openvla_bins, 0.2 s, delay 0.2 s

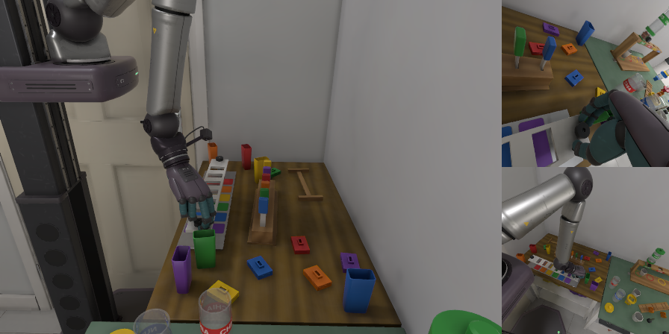R -121 124 736, -2 91 42, 66 33 -68, 29, tips 15 24 125, 23 69 125, 6 69 125, -10 41 64, -22 40 58. Camera 493, 1 -91 -42

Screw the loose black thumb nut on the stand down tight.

128 128 127 129 59 96 78 128 128 128 128 128 128 128 128 128 128 128 128 128 128 128
